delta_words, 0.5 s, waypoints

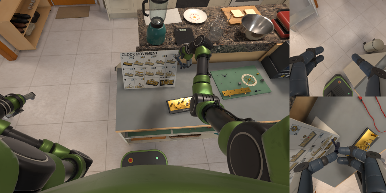R 252 751 611, 1 100 0, 75 0 -66, 0, tips 0 -9 130, 12 9 132, -12 5 129. L -559 587 252, -41 84 36, 66 0 75, 67, tips 0 43 145, 12 -41 147, -12 -41 147. Base. Camera 1002, 0 90 44, 100 0 0

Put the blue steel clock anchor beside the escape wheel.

R right 27 down 60 near 48 ccw 36t500503498i500494497m500500500 L right 0 tipaway 0 close 1t500500500i500500500m500500500
